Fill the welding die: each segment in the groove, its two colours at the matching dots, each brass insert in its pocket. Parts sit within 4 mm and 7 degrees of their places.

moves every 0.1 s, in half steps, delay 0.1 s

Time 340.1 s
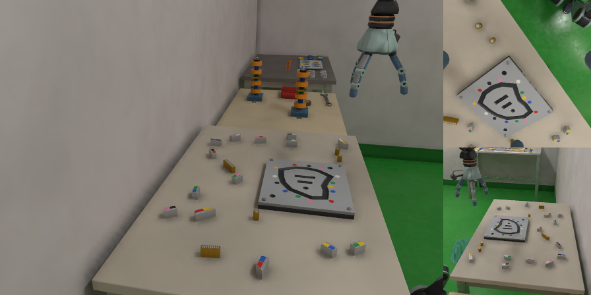C524 R596556484499600500520500402142t500418647i571541647m429541647e677472454

hold
B504500499
B513501496
B526501492
B539502488
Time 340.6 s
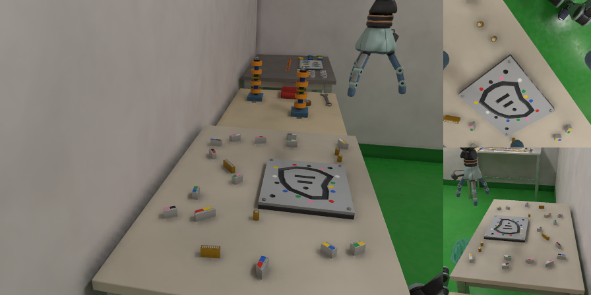C524 R592555484499600500519500402142t500418647i571541647m429541647e671472453

B549502485
B557502483
B562502481
B564503481
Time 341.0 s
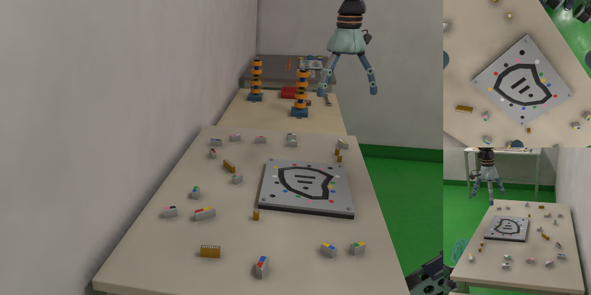C524 R570556483499600500514500401142t500418647i571541647m429541647e649472449

B564503480
B558502482
B551502484
B541501487
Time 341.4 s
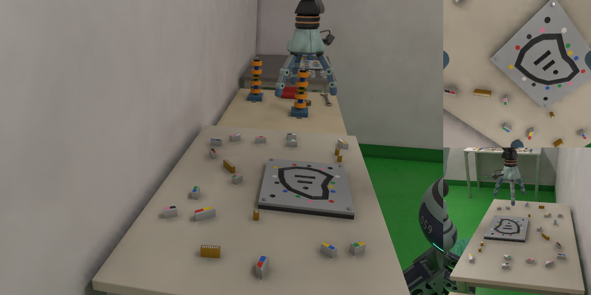C524 R547556484500600500509500400142t500418647i571541647m429541647e623472446

B532501490
B519501494
hold
hold
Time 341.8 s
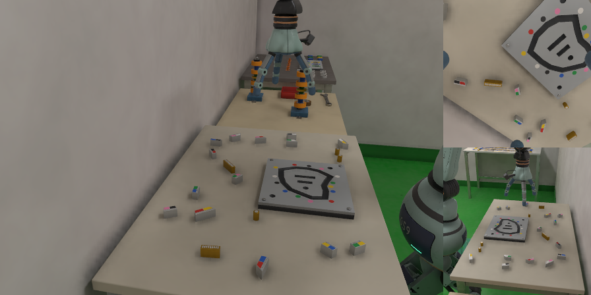C524 R538556485500600500506500400142t500418647i571541647m429541647e614472445

hold
hold
hold
hold
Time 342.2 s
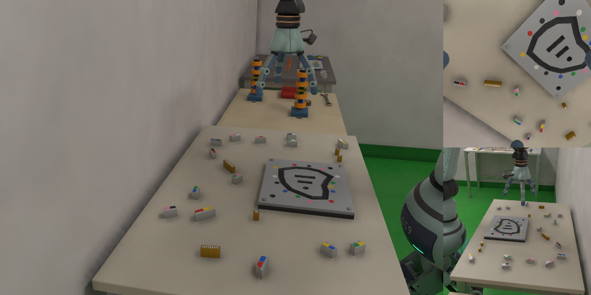C524 R539556485499600500507500400142t500418647i571541647m429541647e615472445

hold
R499500498t500508500i493496500m507496500
R495504496t500512500i490494500m510494500
R488508491500502500500t500511500i490495500m510495500
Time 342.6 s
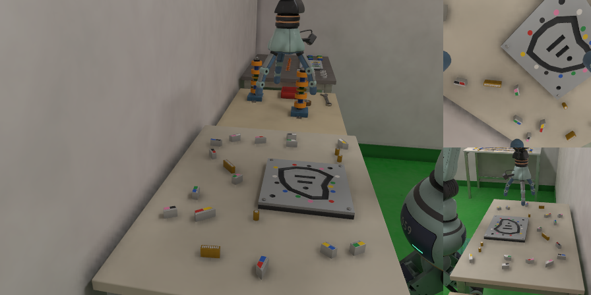C524 R539556485499600500507500400133t500425647i564537647m436537647e614472445

R481514484500504500500t500508499i491495499m509495499
R472520477500504500500t500506500i491495500m509495500
R465524470500504500500t500505500i491494500m509494500
R462524469500506500500t500506500i490494500m510494500
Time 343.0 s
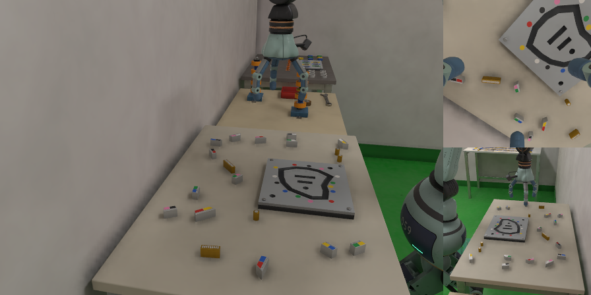C524 R534559481500600500504500400112t500434647i555532647m445532647e612473446

R461526468500506500500t500507500i490494500m510494500
R460526466500506500500t500508500i490494500m510494500
R461526468498506501500t500508500i490494500m510494500
R461526468498506501500t500508500i490494500m510494500
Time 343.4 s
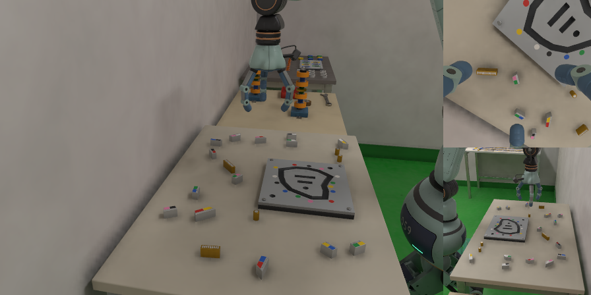C524 R525565473500600500499500400085t500444647i542524647m458524647e604476447

R461526468500506500500t500508500i490494500m510494500
R461526468501506502500t500509500i489494500m511494500
R461526468501506502500t500511500i489494500m511494500
R463526467500506500500t500512500i489494500m511494500
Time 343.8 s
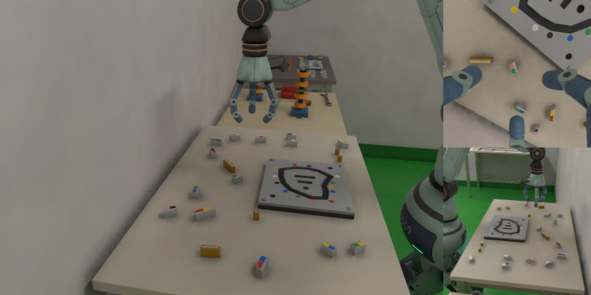C524 R516571466500600501494501400059t500455647i529517647m471517647e596480446

R461526468498504501500t500512500i490494500m510494500
R461526468498506501500t500512500i495497500m505497500
R461526468500506500500t500513500i496498500m504498500
R461526468500506500500t500504500i497499499m503499499
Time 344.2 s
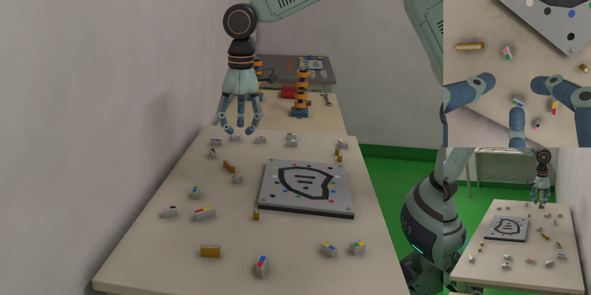C524 R508577458500600500490500400036t500470647i521512647m479512647e589484445

R461526468498506501500t500509497i486492494m514492494
R461526468499506503500t500504500i499500500m501500500
R461526468501506502500t500511496i490494495m510494495
R461526468500506500500t500501501i506503502m494503502
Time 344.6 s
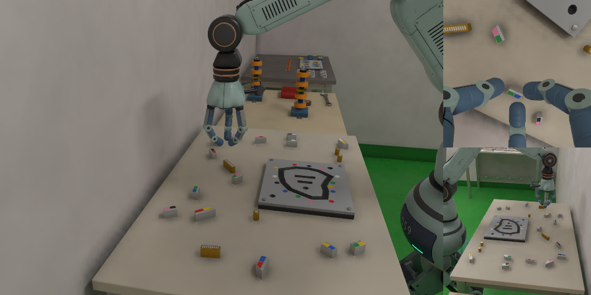C524 R499583451500600500486500401021t500478645i514509645m486509645e581490444

R461526468500506500500
R460528466
R461526468498504501500
R461526468498506501500i502501501m498501501
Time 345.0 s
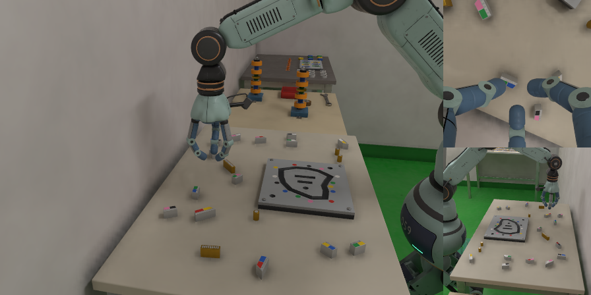C524 R491588444500600500482500402027t500478646i519511646m481511646e573497441

R461526468501506502500
R461526468501506502500
R460526466500506500500
R461526468498506501500
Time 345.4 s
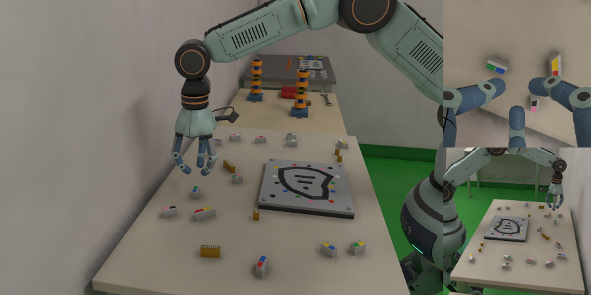C524 R483594437501600500477501403029t500478646i520511647m480511647e566506438

R459526469498506501500
R461526468500506500500
R461528468501506502500
R464524468499506503500
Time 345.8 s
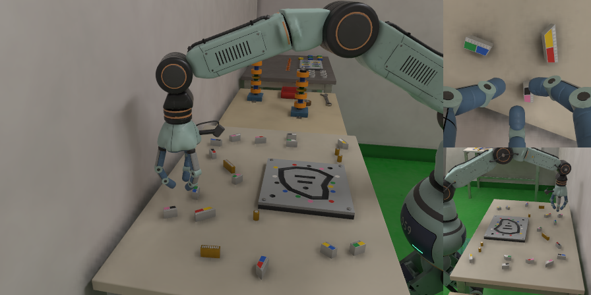C524 R475599430501600500474500404029t500478646i520511647m480511647e560515436

R467522473498504501500
R477516481500502500500
R485510488500502500500
R491504494
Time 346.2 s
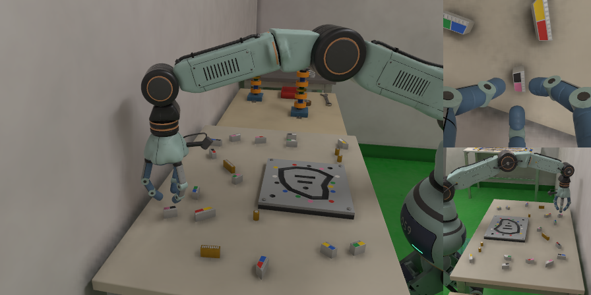C524 R469603425500600500471500404029t500478646i520511647m480511647e555527433

hold
hold
hold
R499510498500496500500
R496520498500490500500
